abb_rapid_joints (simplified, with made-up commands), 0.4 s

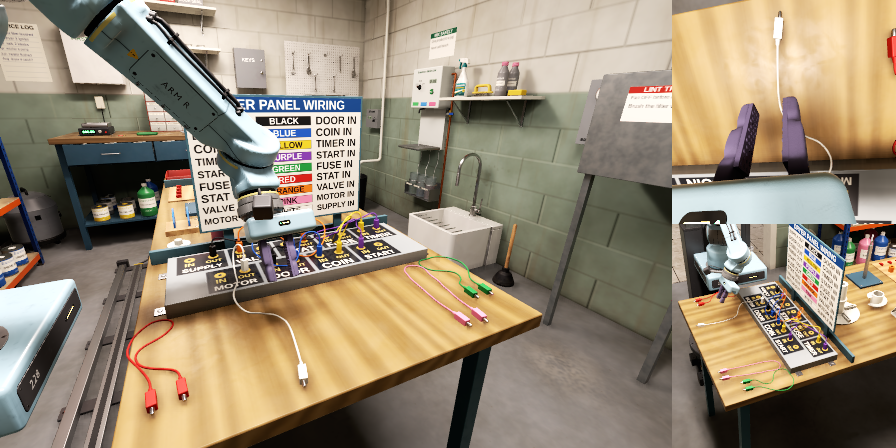R joints 26 32 25 110 -73 61 -75, 538 -155 121, 4 -49 -87, -100 -7 0, 24. Torso joints 447. Base. Camera 445 -574 358, 40 85 -35, 91 -42 1
MoveAbsJ [25.6,32.0,24.6,109.5,-73.4,61.2,-74.6], v10, fine, tool0;
g_MoveTo 23.8;
Set_torso [446.6];
Set_base [0.0,0.0,0.0];

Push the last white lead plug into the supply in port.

MoveAbsJ [16.5,39.1,12.7,109.8,-90.2,67.3,-58.1], v150, fine, tool0;
Set_base [0.0,0.2,0.0];
